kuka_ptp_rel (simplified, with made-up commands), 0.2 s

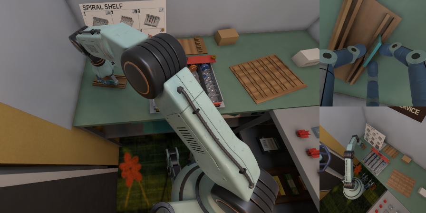R joints -42 46 60 -12 64 -122, 475 426 48, 6 -2 -100, -98 20 -6, 24, tips 0 -20 146, 17 10 146, -18 10 146. Torso joints 174. Base. Camera 40 205 602, 42 -4 -90, -9 -100 0

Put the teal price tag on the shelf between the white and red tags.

GRIP(15.8)
SET_thumb({thumb_x 0.0, thumb_y 4.1, thumb_z 0.0})
SET_index({index_x -4.1, index_y -2.0, index_z 0.0})
SET_middle({middle_x 4.0, middle_y -2.1, middle_z 0.0})
